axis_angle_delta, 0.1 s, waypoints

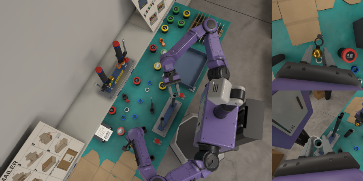R 292 -92 288, -38 67 -64, 87 50 0, 32. L 509 243 64, 21 27 -94, 77 -63 -1, 34. Base. Camera 290 348 1556, 17 -31 -94, -97 -24 -10

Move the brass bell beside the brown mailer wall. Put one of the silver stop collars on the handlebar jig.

right position: -0.1 0.1 0.1; rotation: -0.37 0.08 -0.93 0.4; gripper: 2.2
left position: -0.9 -0.3 -0.2; rotation: -0.01 -0.01 1.00 7.5; gripper: 2.5
base: 0.1 0.0 0.0
